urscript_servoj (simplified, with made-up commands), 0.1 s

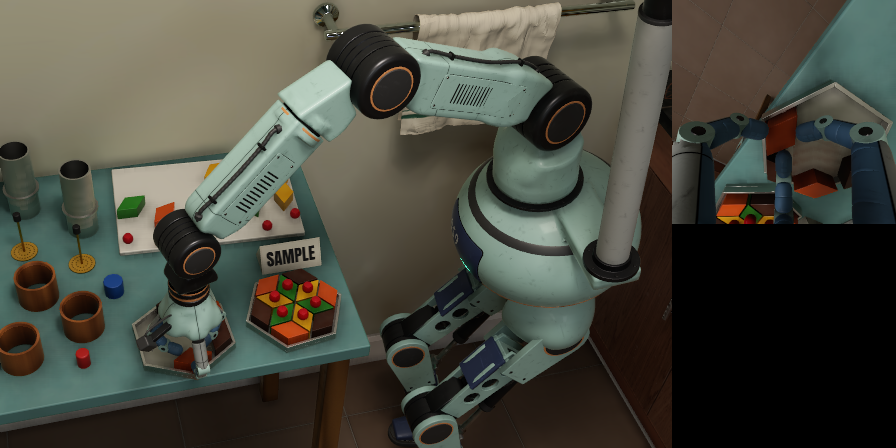R joints -18 50 72 -4 49 101, 564 195 27, 0 0 -100, 17 -99 0, 31, tips 0 -26 133, 19 11 132, -20 11 132. Torso joints 250. Base. Camera 638 1125 1248, -21 -68 -70, -97 22 8
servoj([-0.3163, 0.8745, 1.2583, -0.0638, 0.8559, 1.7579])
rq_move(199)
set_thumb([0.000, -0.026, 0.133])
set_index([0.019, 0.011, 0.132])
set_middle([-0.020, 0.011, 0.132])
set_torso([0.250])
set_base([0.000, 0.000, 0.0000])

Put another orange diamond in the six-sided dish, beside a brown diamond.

rq_move(195)
set_thumb([0.000, -0.028, 0.133])
set_index([0.021, 0.012, 0.132])
set_middle([-0.022, 0.012, 0.132])
